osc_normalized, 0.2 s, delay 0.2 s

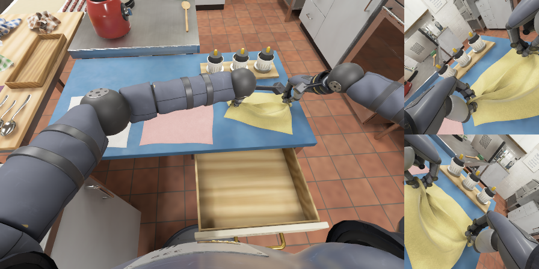R 559 -359 907, 1 0 -100, 99 17 1, 0, tips 17 50 121, 24 55 125, 7 49 123, -10 43 56, -22 42 51. L 566 -166 907, 2 0 -100, -98 18 -2, 1, tips 16 -43 121, 23 -59 125, 6 -57 124, -10 -43 56, -22 -42 51. Base. Head -5 58. Camera 119 -7 1430, 53 -5 -85, -9 -100 0

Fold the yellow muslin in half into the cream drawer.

[-0.010, -0.001, 0.111, 0.000, -0.014, 0.000, 1.00, 0.000, 0.000, 0.000, 0.000, 0.000, 0.000, 0.000, 0.000, 0.000, 0.000, 0.000, 0.000, 0.000, 0.000, 0.000, -0.022, 0.003, 0.110, 0.001, 0.001, -0.013, 1.00, 0.000, 0.000, 0.000, 0.000, 0.000, 0.000, 0.000, 0.000, 0.000, 0.000, 0.000, 0.000, 0.000, 0.000, 0.000, 0.000, 0.000, 0.000, 0.000, 0.000]
